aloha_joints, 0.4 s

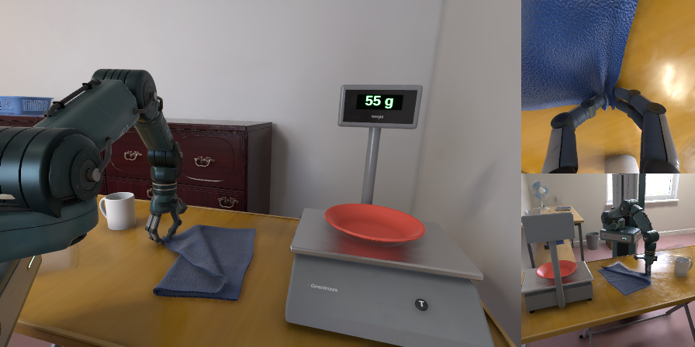R joints -7 -55 59 76 3 48 -144, 379 370 15, -5 -2 -100, -91 -40 6, 13, tips 0 -12 119, 10 15 121, -10 16 121. Torso joints 445. Camera 270 -364 360, 46 86 -23, 88 -47 2
[-0.121, -0.957, 1.025, 1.319, 0.050, 0.841, -2.513, 0.12, 0.000, -0.012, 0.119, 0.010, 0.015, 0.121, -0.010, 0.016, 0.121, 0.445]

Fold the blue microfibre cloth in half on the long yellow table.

[-0.278, -0.690, 1.167, 1.042, 0.153, 1.162, -2.665, 0.01, 0.000, -0.007, 0.118, 0.010, 0.009, 0.120, -0.010, 0.009, 0.120, 0.445]
